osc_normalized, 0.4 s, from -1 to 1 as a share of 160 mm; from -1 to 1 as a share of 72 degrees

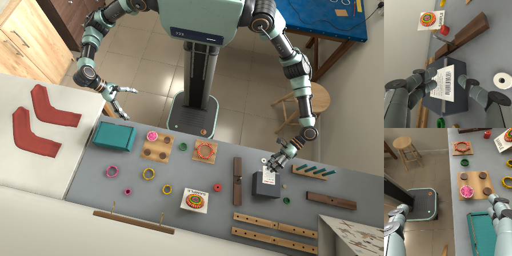R 393 -262 182, 1 67 -74, 100 -1 0, 126, tips 0 -75 146, 12 74 147, -12 74 146. L 521 467 76, 69 -55 -47, -57 -1 -82, 34, tips 0 25 146, 12 -26 147, -12 -26 147. Base. Camera 837 104 1131, -38 -5 -92, -20 98 3

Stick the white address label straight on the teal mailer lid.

[0.000, 0.000, 0.000, 0.000, 0.000, 0.000, -1.00, 0.000, 0.000, 0.000, 0.000, 0.000, 0.000, 0.000, 0.000, 0.000, 0.080, 0.001, -0.008, 0.000, 0.000, 0.000, 0.73, 0.000, -0.046, 0.000, 0.000, 0.036, 0.000, 0.000, 0.043, 0.000, 0.000, 0.000, 0.000]
